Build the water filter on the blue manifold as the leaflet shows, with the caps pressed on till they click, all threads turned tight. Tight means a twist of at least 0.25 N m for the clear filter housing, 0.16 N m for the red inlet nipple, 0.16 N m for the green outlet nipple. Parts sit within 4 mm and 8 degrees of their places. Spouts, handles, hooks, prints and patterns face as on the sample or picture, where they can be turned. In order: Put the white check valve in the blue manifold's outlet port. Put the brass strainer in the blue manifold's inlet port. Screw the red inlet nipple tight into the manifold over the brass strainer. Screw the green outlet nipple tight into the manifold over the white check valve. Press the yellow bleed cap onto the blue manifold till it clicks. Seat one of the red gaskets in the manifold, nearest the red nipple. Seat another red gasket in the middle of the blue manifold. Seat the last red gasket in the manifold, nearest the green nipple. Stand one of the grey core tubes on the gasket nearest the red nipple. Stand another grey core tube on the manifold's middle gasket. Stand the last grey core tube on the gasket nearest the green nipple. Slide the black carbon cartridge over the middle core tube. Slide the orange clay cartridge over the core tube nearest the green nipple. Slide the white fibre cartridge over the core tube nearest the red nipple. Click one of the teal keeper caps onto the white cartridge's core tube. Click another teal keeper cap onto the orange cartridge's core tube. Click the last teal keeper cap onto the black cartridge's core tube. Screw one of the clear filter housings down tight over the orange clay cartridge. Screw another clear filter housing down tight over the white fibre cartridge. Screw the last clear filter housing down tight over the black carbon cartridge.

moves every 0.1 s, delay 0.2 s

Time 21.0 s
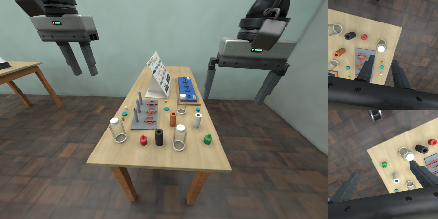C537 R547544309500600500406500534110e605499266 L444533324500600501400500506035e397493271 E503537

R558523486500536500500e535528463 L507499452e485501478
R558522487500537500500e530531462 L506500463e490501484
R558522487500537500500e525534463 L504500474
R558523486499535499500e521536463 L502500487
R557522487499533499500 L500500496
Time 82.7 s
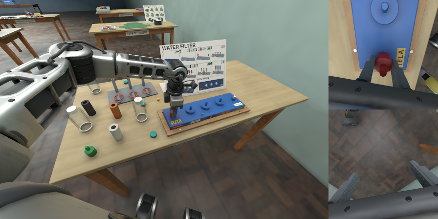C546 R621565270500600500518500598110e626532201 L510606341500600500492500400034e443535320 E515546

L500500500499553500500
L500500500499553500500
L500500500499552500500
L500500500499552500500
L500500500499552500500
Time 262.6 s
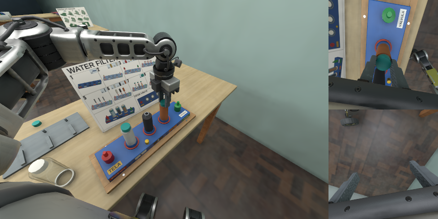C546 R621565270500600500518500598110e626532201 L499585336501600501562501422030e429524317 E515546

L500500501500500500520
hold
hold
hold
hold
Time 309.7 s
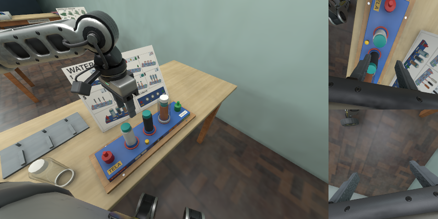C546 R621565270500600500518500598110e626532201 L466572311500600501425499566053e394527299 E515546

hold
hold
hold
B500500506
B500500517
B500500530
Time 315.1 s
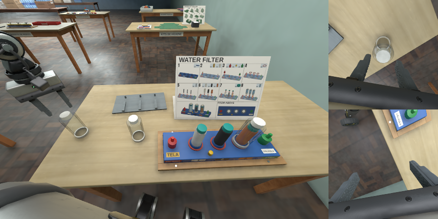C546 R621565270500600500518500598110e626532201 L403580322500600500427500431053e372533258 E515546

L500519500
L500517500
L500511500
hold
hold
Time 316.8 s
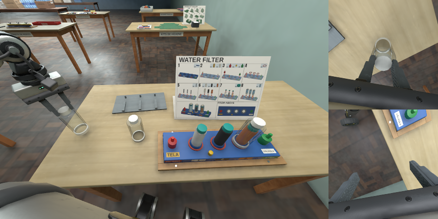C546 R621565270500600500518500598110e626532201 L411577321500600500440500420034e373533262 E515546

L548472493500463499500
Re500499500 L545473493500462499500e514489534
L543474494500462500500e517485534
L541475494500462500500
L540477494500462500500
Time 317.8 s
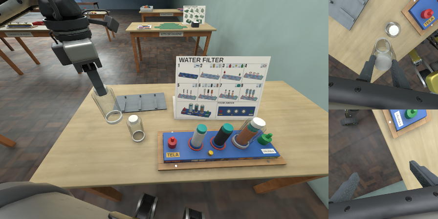C546 R621565270500600500518500598110e626532201 L459551314500600500566500425034e395519298 E515546

L544496493500462500500e536480520
L546496493500462499500e538482518
L547496493500462499500e540481515
L548496493500462500500e543479512
L550496493500462500500
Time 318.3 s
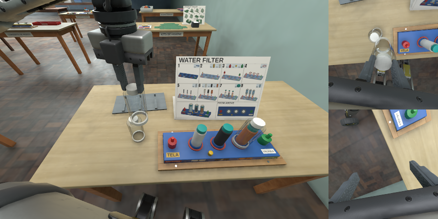C546 R621565270500600500518500598110e626532201 L481549310500600500598500479034e411511307 E515546

L554495493501463500500
L557495492501463500500
L556496491500466499500
L553496492500472499500
L544499494500479499500
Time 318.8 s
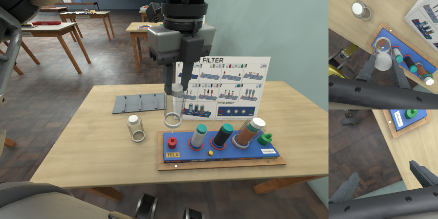C546 R621565270500600500518500598110e626532201 L512546306499600500585501553034e444498311 E515546

L531504496500487499500
L517505498500493499500
L507503499
L501500500
hold
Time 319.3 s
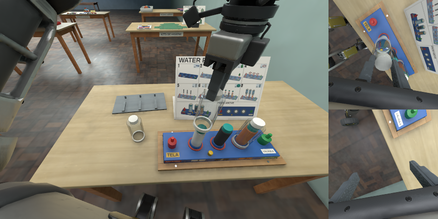C546 R621565270500600500518500598110e626532201 L530547303500600500566500575034e458496308 E515546

hold
hold
L500507500501500500500
L501516500
L501525500
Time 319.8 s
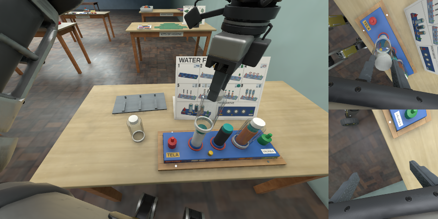C546 R621565270500600500518500598110e626532201 L530547303501600500566500575034e458497309 E515546

L500530500
L499532500
L500533500
L500531500
L500527499
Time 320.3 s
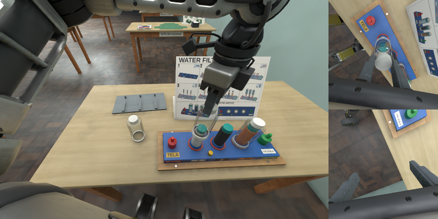C546 R621565270500600500518500598110e626532201 L530562303500600501566499575034e459503312 E515546

L500520500
L500515500
L500512500
L500510500
L500505500
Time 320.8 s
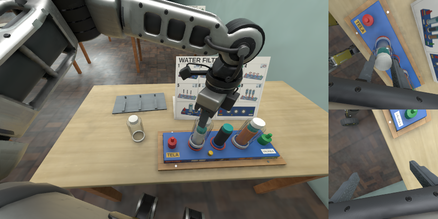C546 R621565270500600500518500598110e626532201 L530575303500600501566499575034e460508314 E515546

hold
hold
L500502499500522501500
L500502499500545501500
L500502500500553501500
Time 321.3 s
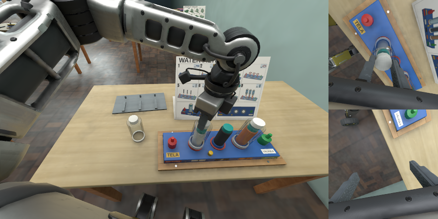C546 R621565270500600500518500598110e626532201 L530576303500600501575499566034e460509314 E515546

L500502500500553501500
L500502500500554501500
L500502500500554501500
L500502500500554501500
L500502500501554501500e502505501
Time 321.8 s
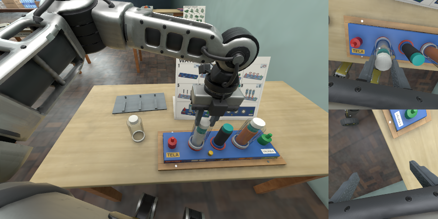C546 R621565270500600500518500598110e626532201 L530576303501600501596499474034e459514316 E515546

L500502500501554502500
L500502500501554502500
L500501500501554502500
L501501500501554501500
L501501499501554501500
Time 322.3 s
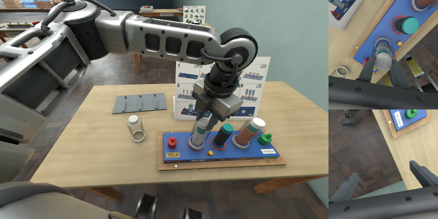C546 R621565270500600500518500598110e626532201 L530577303501600500530500405034e459518317 E515546

L501501499502554501500
L501501499502554501500
L501501499501554500500
L501501499501554500500
L501501499501554500500
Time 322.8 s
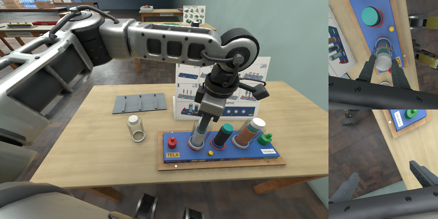C546 R621565270500600500518500598110e626532201 L530577303500600500436500423034e460522317 E515546

L501501499500554500500
L500501499500554500500
L500501499500554500500
L500500499500554501500
L500500499500554501500
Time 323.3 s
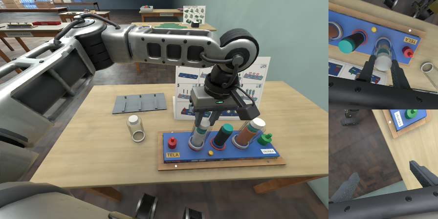C546 R621565270500600500518500598110e626532201 L530577303500600501401500512034e460524318 E515546

L500500499500554501500
L500500499500554501500e500501500
L500500499501554501500
L500500499501554501500
L500500499501550501500
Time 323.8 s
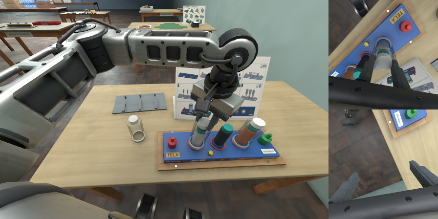C546 R621565270500600500518500598110e626532201 L530577303501600500456500590034e459526318 E515546

L500500499501532501500
hold
hold
L500500499501501501500
hold
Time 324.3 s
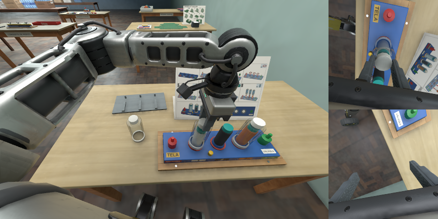C546 R621565270500600500518500598110e626532201 L530577303501600500502500600034e460527318 E515546

hold
L500500500500500500500
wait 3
L500500500500500500512
hold
L500500500500499500500
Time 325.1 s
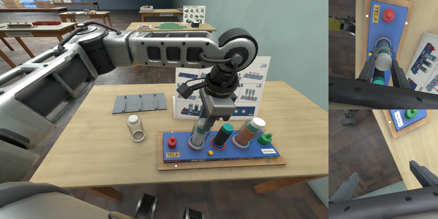C546 R621565270500600500518500598110e626532201 L530577303501600500503500600046e460527318 E515546

L500500500501482500500
L500500499501459500500
L500500499501447500500
L500500500500445500500
L500500500500445499500
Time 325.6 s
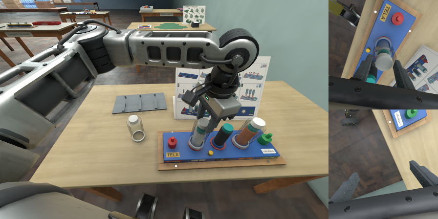C546 R621565270500600500518500598110e626532201 L530577303500600501454499589046e460526318 E515546

L500500500500444499500
L500500500499444499500
L500500500499445499500
L500500500500445500500
L500500500500444500500e500492499
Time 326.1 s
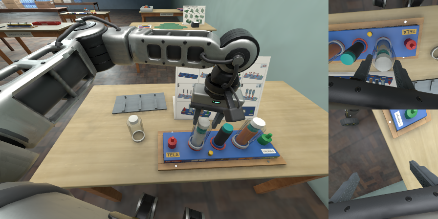C546 R621565270500600500518500598110e626532201 L530577303500600501400500505046e460525318 E515546

L500500500500444499500
L500500500500445499500
L500500500500445500500
L500500500500444500500
L500500500500444499500
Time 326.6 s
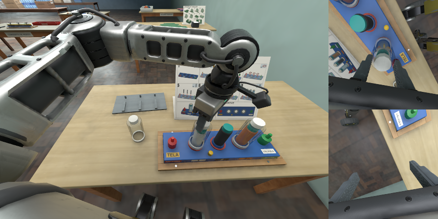C546 R621565270500600500518500598110e626532201 L530577303500600501445501416046e460521317 E515546

L500500500500445499500
L500500500500445499500
L500500500500445500500
L500500500500444500500
L500500500500444499500e500491498
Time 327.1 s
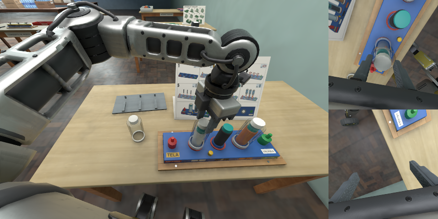C546 R621565270500600500518500598110e626532201 L530577303500600501544501410046e460519317 E515546

L500500500500445499500
L500499500500445500500
L500500500500444500500
L500500500500444499500
L500500500500445499500
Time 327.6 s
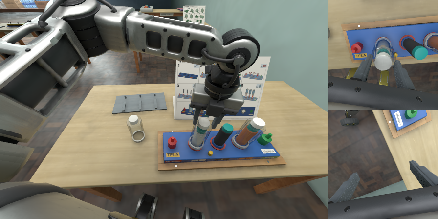C546 R621565270500600500518500598110e626532201 L530577303500600501600500494046e460514316 E515546

L500500500500445500500
L501500500500445500500e502486495
L500500500500446499500
L500499500500463499500
L500500500500485500500
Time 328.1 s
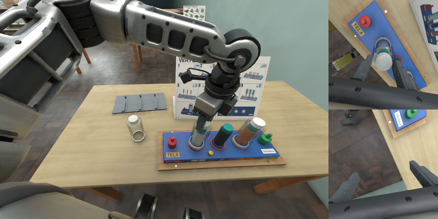C546 R621565270500600500518500598110e626532201 L530577303500600501557499582046e460508314 E515546

hold
hold
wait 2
L500500500500500500481
hold
hold
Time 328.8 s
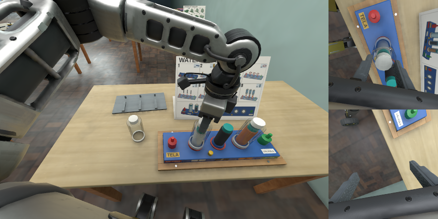C546 R621565270500600500518500598110e626532201 L531577303500600501545499589041e461508313 E515546

hold
L500500500500509500500
L499500500500530500490
L499500500500548501500
L500500500500554501500
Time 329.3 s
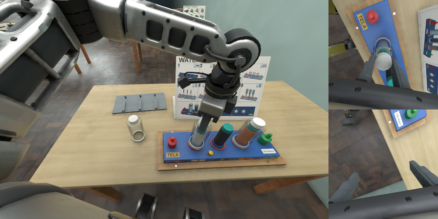C546 R621565270500600500518500598110e626532201 L530577303500600501562499578034e460509314 E515546

L500500500500555501500
L500500500500556501500
L500500500500556502500
L500500500500556502500
L500500501501555502500
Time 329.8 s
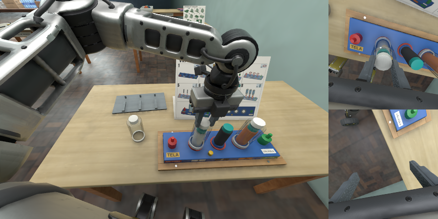C546 R621565270500600500518500598110e626532201 L530577303501600501599499487034e459515316 E515546

L501500500501555502500
L501500500501556502500
L501500500501556501500
L501500500501556501500
L501500500501556501500
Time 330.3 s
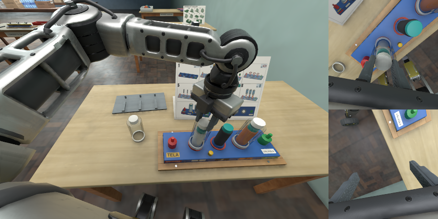C546 R621565270500600500518500598110e626532201 L530577303500600500538500408034e459519317 E515546

L502500500501556500500
L502500499501556500500
L502500499501556500500
L502500499501556500500
L501500499501556500500
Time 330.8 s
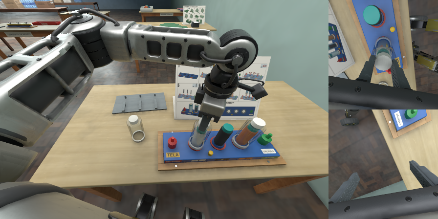C546 R621565270500600500518500598110e626532201 L530577303500600500439500421034e460523317 E515546

L501500499500556500500
L501500498500556500500e500500500
L501500498500555500500
L501500498500555500500
L500500498500556501500
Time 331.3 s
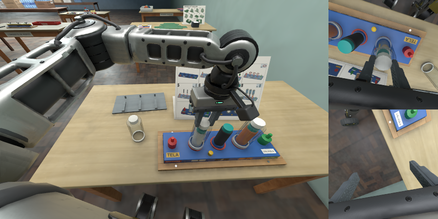C546 R621565270500600500518500598110e626532201 L530577303500600501401500512034e460524318 E515546

L500500498500556501500
L500500498500556501500
L500500499500556501500
L500500499501556502500
L499500499501547502500
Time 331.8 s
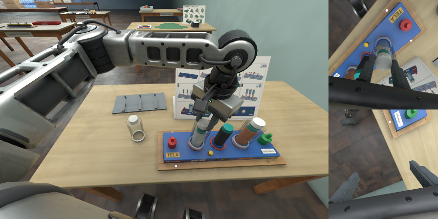C546 R621565270500600500518500598110e626532201 L531577303501600501451500587034e459526318 E515546

L499500499501526501500
hold
hold
L499500499501500501512
hold
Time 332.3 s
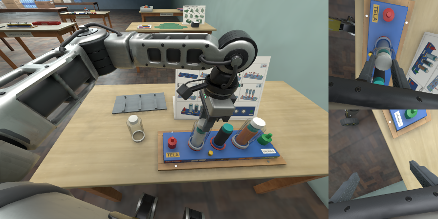C546 R621565270500600500518500598110e626532201 L531577303500600500504500600034e460528318 E515546

hold
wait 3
L500500500501498500500
L501500501501481500500
L500500500500459500500
L500500500500447499500
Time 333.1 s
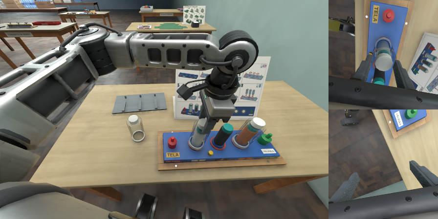C546 R621565270500600500518500598110e626532201 L530577303500600501503499600046e460528318 E515546

L500500500500445499500
L500500500500445499500
L500500500500444500500e501492499
L500500500500444500500
L500500500500444499500
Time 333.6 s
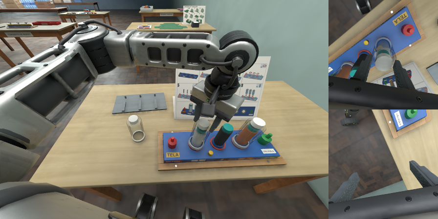C546 R621565270500600500518500598110e626532201 L530578303500600501417499555046e460525318 E515546

L500500500500444499500
L500499500500445499500
L500500500500445499500
L500500500500444499500
L500500500500444499500
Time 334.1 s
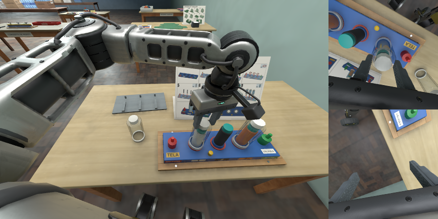C546 R621565270500600500518500598110e626532201 L530577303500600501410500456046e460523317 E515546

L500500500500445499500
L500500500500445499500
L500500500500444500500
L500500500500444500500
L500500500500445499500e500490498
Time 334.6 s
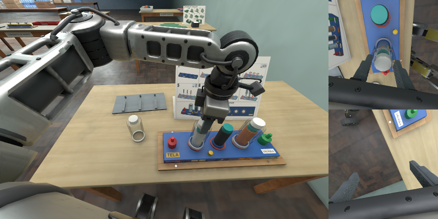C546 R621565270500600500518500598110e626532201 L530577303500600501494501400046e460521317 E515546

L500500500500445499500
L500500500500444499500
L500500500500444499500
L500500500500445499500
L500500500500445500500
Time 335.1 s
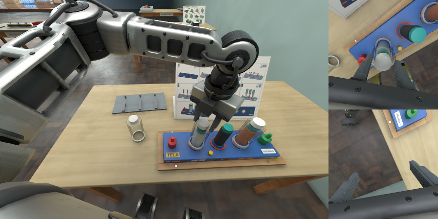C546 R621565270500600500518500598110e626532201 L530577303500600501583500445046e460516316 E515546

L500500500500444500500
L500500500500444499500
L500500500500445499500
L500499500500445499500
L500500500500446500500
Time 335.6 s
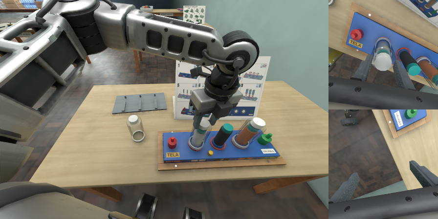C546 R621565270500600500518500598110e626532201 L530578303500600501590499544046e460513315 E515546

L500500500500463500500
L500500500500485499500
hold
L500500500500500500500
L500500500499500500481
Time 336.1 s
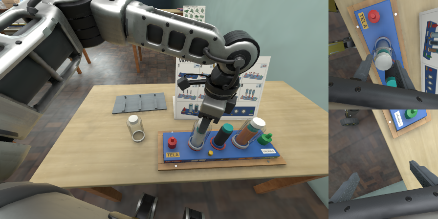C546 R621565270500600500518500598110e626532201 L530577303500600501545499589046e460510314 E515546

hold
L500500500500500500500
hold
L500500500500502500500
L500500500500518501500
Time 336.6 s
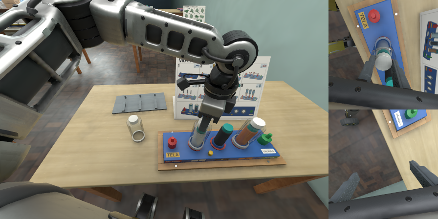C546 R621565270500600500518500598110e626532201 L530577303500600501545499589034e460510314 E515546

L500500500500538501490
L500500500500549501500
L500500500500552501500
L500500500500552501500
L500500500500552501500
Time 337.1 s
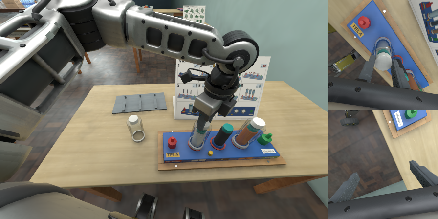C546 R621565270500600500518500598110e626532201 L530577303500600501586499551034e460514315 E515546

L500500500500552501500
L500500500500552501500
L500500500500552501500e502502500
L501500500501552502500
L501500500501552502500
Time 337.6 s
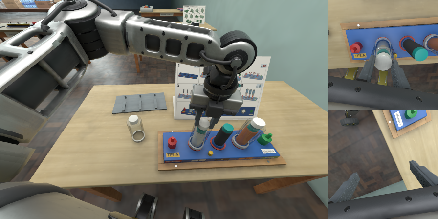C546 R621565270500600500518500598110e626532201 L530578303501600501590499457034e459517317 E515546

L501500500501552501500
L501500500501552501500
L501500500501552501500
L501500500501552501500
L501500500501552501500
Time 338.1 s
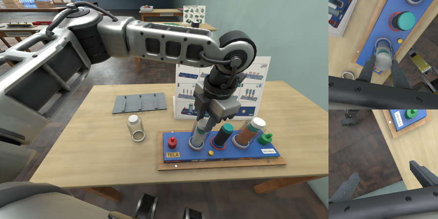C546 R621565270500600500518500598110e626532201 L530578303501600500524500403034e459520317 E515546

L501500499501552500500
L501500499501552500500
L501500499501553500500
L501500499501553500500
L501500499501552500500
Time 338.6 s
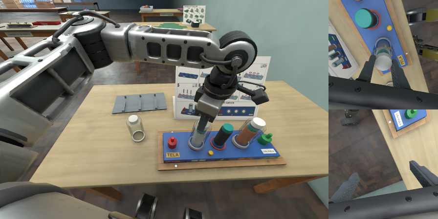C546 R621565270500600500518500598110e626532201 L530578303500600500427500432034e460524317 E515546

L501500499500552500500
L501500499500552500500
L501500499500552500500
L500500499500552500500
L500500499500552501500
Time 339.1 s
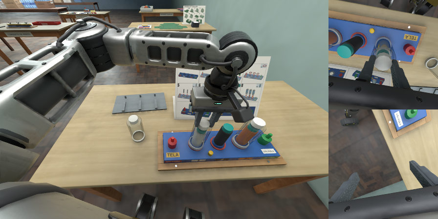C546 R621565270500600500518500598110e626532201 L530578303500600501401500513034e460525318 E515546

L500500499500552501500
L500500499500552501500
L500500499501552501500e500499500
L500500499501551501500
L500500499501535501500
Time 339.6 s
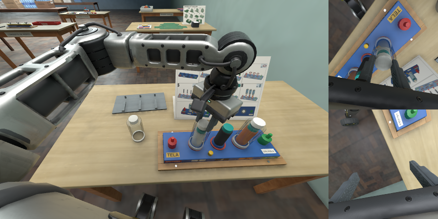C546 R621565270500600500518500598110e626532201 L530578303501600500464500593034e460527318 E515546

L500500499501514501500
L500500500501503501500
hold
hold
L500500499501500501512
